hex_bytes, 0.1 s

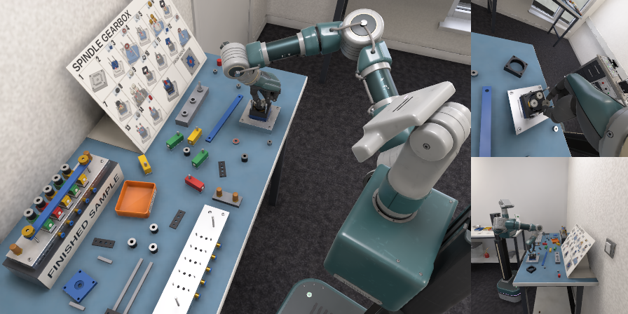R 88 821 857, 0 100 -1, 91 1 42, 4, tips 15 34 124, 16 60 125, 7 44 65, -10 41 57, -22 41 52. Base. Camera 915, 0 79 61, 100 0 0

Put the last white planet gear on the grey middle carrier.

8087FE80D800800800FFF800800800800800800800800800800800800800800800800800800
